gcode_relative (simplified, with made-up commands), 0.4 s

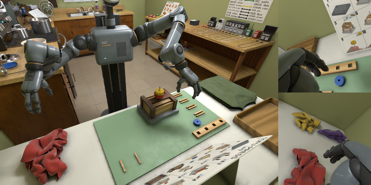R 558 -402 253, 0 0 -100, 94 -34 0, 96, tips 16 -12 122, 29 106 123, 6 107 124, -13 40 66. L 649 276 208, 1 0 -100, -78 -62 -1, 68, tips 17 -4 124, 27 -89 125, 6 -89 125, -13 -41 66. Camera 1155 -154 672, -76 25 -60, 31 95 0

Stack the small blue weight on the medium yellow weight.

T2 G91 G1 X24.0 Y24.7 Z-21.6 A0.1 B0.0 C16.3 S68.6
